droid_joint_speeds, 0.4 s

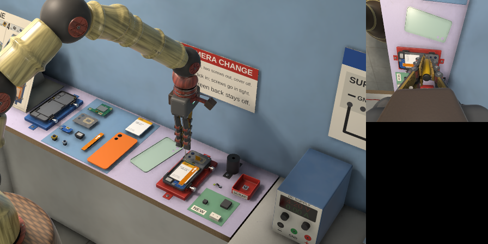R joints 13 22 29 81 0 47 -115, 643 -134 107, 1 0 -100, 98 21 1, 15. Torso joints 248. Camera -438 -1000 1280, 61 49 -62, 63 -78 0

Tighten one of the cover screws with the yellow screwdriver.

[0.00, 0.00, 0.01, 0.00, 0.01, -0.01, -1.66, 1.00, 0.000]
